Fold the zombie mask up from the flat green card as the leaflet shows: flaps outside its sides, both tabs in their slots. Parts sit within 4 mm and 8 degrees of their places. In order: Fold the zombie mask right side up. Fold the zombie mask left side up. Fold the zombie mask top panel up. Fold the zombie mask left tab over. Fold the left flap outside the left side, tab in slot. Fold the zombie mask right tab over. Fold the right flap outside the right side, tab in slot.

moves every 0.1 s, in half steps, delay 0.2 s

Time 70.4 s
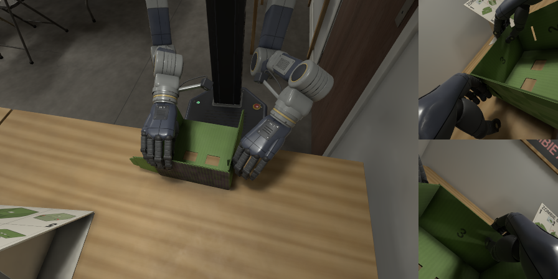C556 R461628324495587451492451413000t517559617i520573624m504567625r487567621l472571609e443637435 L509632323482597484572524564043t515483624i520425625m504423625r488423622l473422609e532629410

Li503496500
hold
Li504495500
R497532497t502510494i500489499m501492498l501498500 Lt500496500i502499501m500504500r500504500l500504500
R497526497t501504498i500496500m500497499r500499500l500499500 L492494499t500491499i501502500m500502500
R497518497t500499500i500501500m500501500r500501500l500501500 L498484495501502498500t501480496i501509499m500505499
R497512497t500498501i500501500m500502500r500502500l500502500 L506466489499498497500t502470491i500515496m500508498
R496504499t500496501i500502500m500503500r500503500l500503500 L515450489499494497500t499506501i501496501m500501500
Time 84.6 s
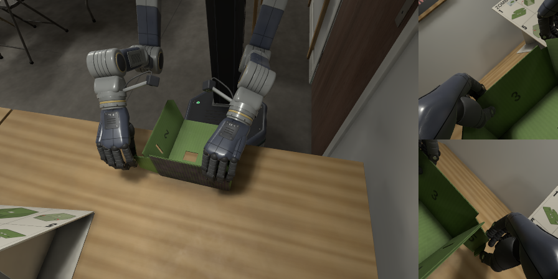C556 R436630327502598479506479402015t514532625i521561625m504562625r488562622l473564610e433630426 L487627313478590462544544578000t515459623i521444625m504448624r488449622l472448609e523632418

R514500497
R510498497t503502499
hold
Rt504502499
hold
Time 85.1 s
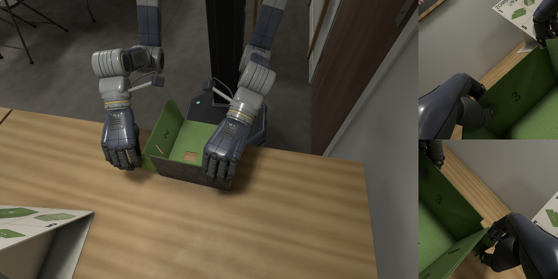C556 R439630326502598479506479402015t513531624i521561625m504562625r488562622l473564610e434629426 L487627313478590462544544578000t515459623i521444625m504448624r488449622l472448609e523632418

Rt504503500
Rt503501500i500499500m500499500r500498500l500498500
R502500501500502500500t501500500i500495500m500496500r500494500l500494500
R503500503500506500500
R503500503500508500500i500495500m500496500r500494500l500494500
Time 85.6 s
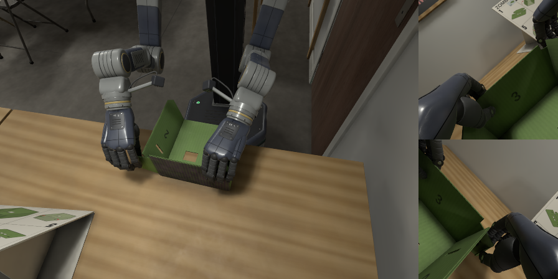C556 R439630326502598479506479402015t515531624i521560625m504561625r488561622l473563610e434629426 L487627313478590462544544578000t515459623i521444625m504448624r488449622l472448609e523632418

Rt501500500i500498500m500496500r500494500l500494500
R502500501500504500500i499500500m500496500 Lt498476488i499524488
R503500503m500495500
R503500503500502500500t501503500i500498499m500498500r500498499l500498500
R502500501500504500500t502512497i500492497m500499499
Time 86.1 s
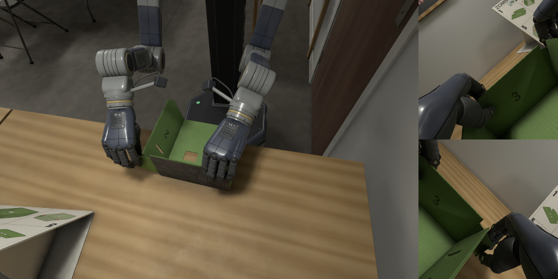C556 R439630327501598479501479402011t514530624i521557626m504554625r488552622l473554610e434630426 L487627313478590462544544578000t515459623i520445625m504448624r488449622l472448609e523632418

Rt503518495i500489496m500499498
Rt502516495r500499500
Ri499489496m500498499r500498500l500499499
Rt500512496i499488496m500498500
Rt500514494i499487495m500497499l500499500
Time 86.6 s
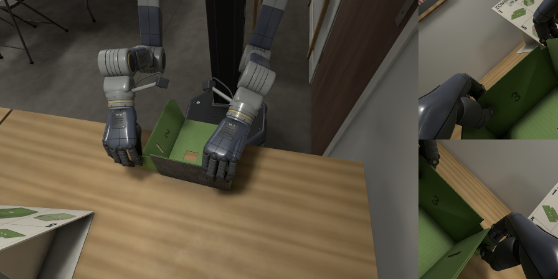C556 R439630327501598479499479402000t516538623i521555625m504552623r487550621l473552610e435630426 L487627314478590462544544578000t515459623i520445625m504448624r488449622l472448609e524632418

Rt501518493i499486494m500497499
R499498502t501521491i498484493m500496498
Rt501524489i498482492
Rt501525488i498480491m501496498
R499496502t502524488i501480490
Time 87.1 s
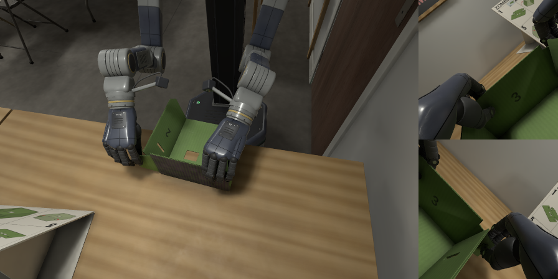C556 R439630327501598479499479402000t516540623i520554625m504549623r488549621l473551609e435630426 L487627314478590462545544578000t515459623i520445625m504448624r488449622l472448609e524632418

Rt500518493i501482493m501496499r500498500l500498500 Lt498476489
Rt500520491i498480491
R499500502500502500500t500514494i500487494m500498499r500499500l500499500
R496506505500510500500t500504499i500497499m500500499r500501500l500501500 L500516500
R495512507502520501500t499500500i499501500m500502500r500503500l500503500
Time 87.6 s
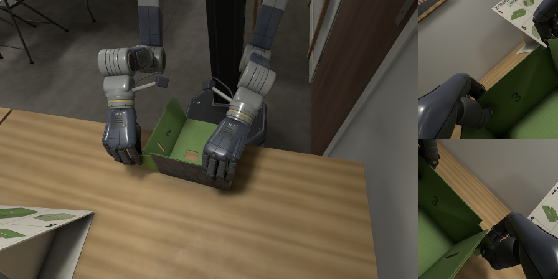C556 R439630327501598479499479402000t516540623i521553626m505547623r487547621l473549609e435630426 L487627314478590462545544578000t514459623i520445624m504448624r488449622l472448609e524632418

R498512506506530500500t499498500i499502500m500504501r500504500l500504500 L501518498500498500500
R503512503509536499500t499496499i500503499m500505500r500505500l500505500 L501520498l501502499
R508508501507536498500t500494499i500506499m500508500r500508500l500507500 L501522498
R511506500504536500500t500484501i500515500m500518502r500520500l499518500 L501524498501500498500
R513504501504536500500t500475501i500518500m500521502r500523500l500523500
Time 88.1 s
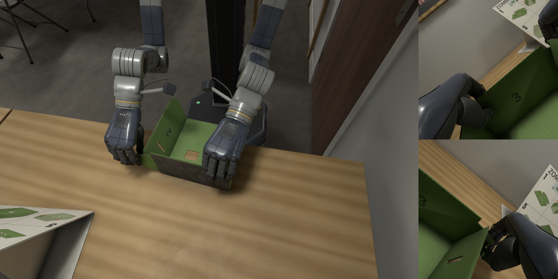C556 R439632329496598483475483405003t516536622i521557625m505551622r488552621l473554609e438630426 L487627314478589461543545578000t514459623i520445624m504448624r488449622l472448609e523632418

R511504500504536500500t500475501m499517502l498516500
R510502502503536499500t500492501m499509501r500508500l501509499
R511502504500536500500t499503501 Lt505470484i500517493m500506497
R510502508500530500500t500508500m500502500l501502500
R508502512502522501500t500506500
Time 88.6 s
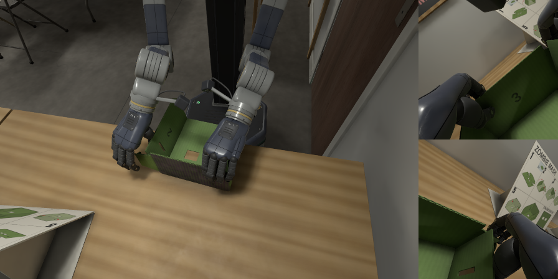C556 R441633329493599488444486418049t515511624i521576625m504575625r487576621l472578609e443628422 L487627314478590461543545578000t514459623i520445624m504448624r488449622l472448609e523632418

R506502517t500504500
R507502520
R507502520500498500500t499500500
R506500519500494500500t500498500
R506500519500490500500
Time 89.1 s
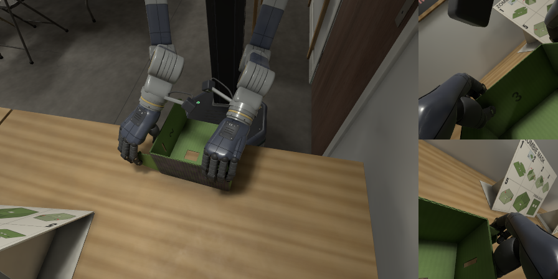C556 R444633333491599489434486426042t515519624i521577625m504576625r487577621l473579609e447628422 L487627313478590462543544579000t516458623i523444625m504448624r488449622l473448609e523632418

R506500519500486500500
R504500519499476502500i499497500
R503498516497466503500i499496500 Lt503471485r501505497
R501496513496462500500i499495500
R502496511496462500500i500494500
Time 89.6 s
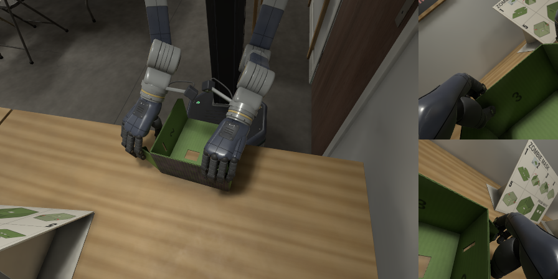C556 R445633338492599487446485417045t515518624i521580626m504576625r487577621l473579609e445632427 L487627313478590462543544579000t516458623i523444625m504448624r487449622l473447609e523632418

R501498509495464502500i500494499
R501498509492466503500i500494499 Lr500503499
R502498507493470502500
R500498504494478500500 Lr501504498
Ri501497500
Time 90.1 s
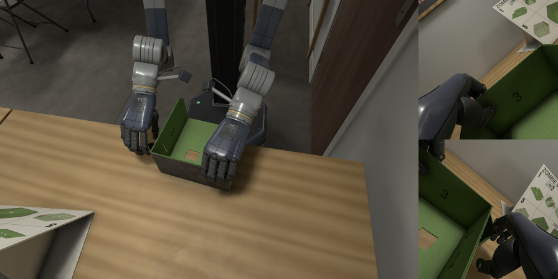C556 R445633341495598480477479405043t515518624i520575625m504576625r487577621l473579609e441637435 L487627313478590462544544579000t516458623i523444625m504448624r487449622l473447609e523632418

R502500501499496502500i501498500
Ri501499500
R502500501500500500500
Ri501500500
R501500503498498499500
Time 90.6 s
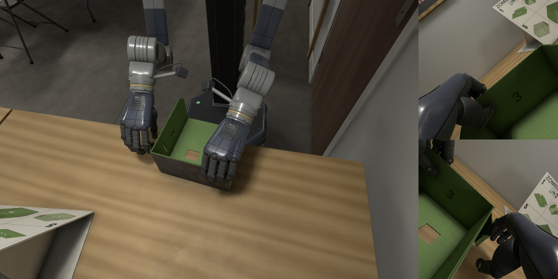C556 R445632341497597477485477404043t515517624i521574625m504576625r487577621l473579609e440638437 L487627313478590462544544578000t516458623i523444625m504448624r488450622l473447609e523632418

R503498510497494501500i500501500
R504498512497488501500
R503498508497480501500
R503500503498472499500
R504500501500470500500
R504500501500472500500
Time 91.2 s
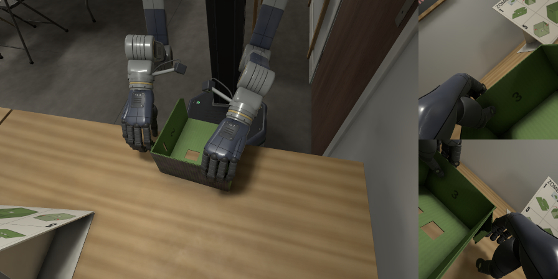C556 R446632343498597475493475403044t515517624i521576625m504576625r487577621l473579609e439639439 L487627313478590462544544578000t516458623i523445625m504448624r488450622l473447609e523632418

R504500500500474500500
R505500498500474500500
R505500498500476500500i501500500
R505500498500482500500
R507500498
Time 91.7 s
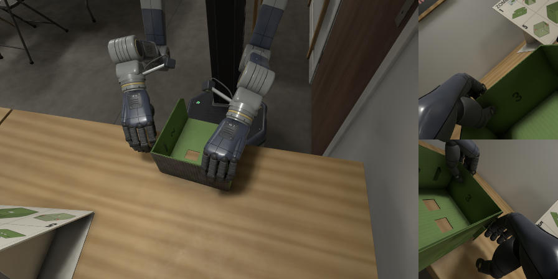C556 R447632343505597476519475405043t515517624i521576625m504576625r487577621l473579609e436638438 L487627313478590462544544578000t516458623i523445625m504448624r488450622l473447609e523632418

R509502499
R511502498
Ri501502500
R509502499i501503501
hold
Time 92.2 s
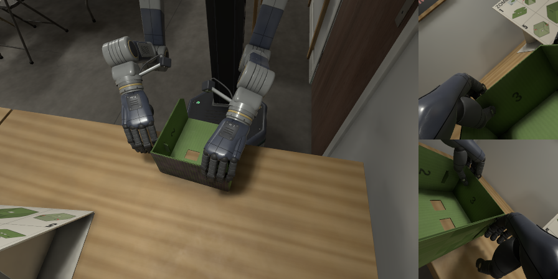C556 R448632342507597476525475407043t515517624i520574625m504576625r487577621l473579609e435638438 L487627313478590462544544578000t516458623i523445625m504448624r488450622l473447609e523632418

hold
R499494502i502504500 L498514499
R490484505499500502500 L498504499
R485464511496504500500 L500496500
R485450522492510499500i500501500 L498492499
R492438533485516499500i499498500 L497490490496496500500
R500432539482518497500 L496496477496494500500
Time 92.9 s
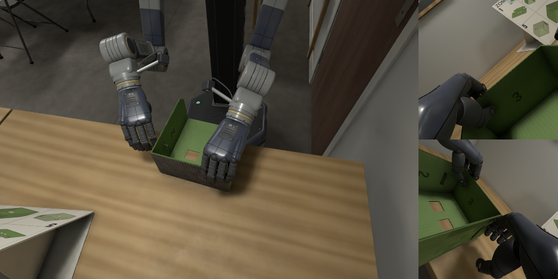C556 R446627344507596474524473407045t515517624i522579626m504576625r487577621l473579609e434637437 L487626313479590463544543579000t517458623i523444625m504448624r488450622l473448609e523631417

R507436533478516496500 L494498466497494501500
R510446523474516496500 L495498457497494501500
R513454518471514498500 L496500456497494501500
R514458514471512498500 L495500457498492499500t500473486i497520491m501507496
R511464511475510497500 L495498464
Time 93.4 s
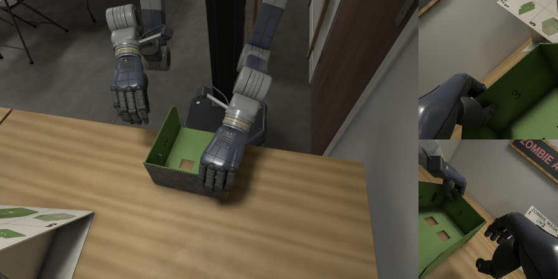C556 R446611350505590456509456411044t515517624i521577626m504576625r487577621l473579609e437640441 L486625306480590462541543580000t519457622i523444625m503447624r488450621l472449609e521627412

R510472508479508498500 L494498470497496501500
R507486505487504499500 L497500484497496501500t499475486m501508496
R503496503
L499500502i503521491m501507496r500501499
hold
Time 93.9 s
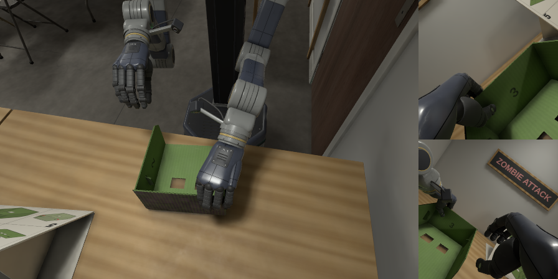C556 R448603352502579438501438421044t515517624i521576626m504576625r487577621l473579609e439642447 L485625296482590461537543582000t519456622i516444625m504448624r488451621l473450608e520621407

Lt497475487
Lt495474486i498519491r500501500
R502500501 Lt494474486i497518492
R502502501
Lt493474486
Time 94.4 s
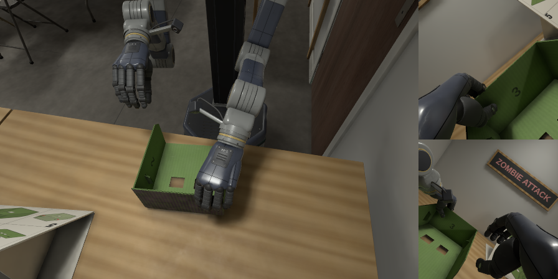C556 R448603352502579438501438421044t515517624i521576626m504576625r487577621l473579609e439642448 L484625296482590461536543583000t522456622i524444625m504448624r488451621l473450608e520621407

R501500503
Lt492474486
hold
L501498503t496487494i497509496m500503498
L501496503t501500500i500501500m500501500r500501500
L502492501t500502500i501499500m500499500r500498500l500498500
L502490501t500503500i501498500m500497500r500497500l500497500
L501480503t499503500i501497500m500496500r500495500l500495500
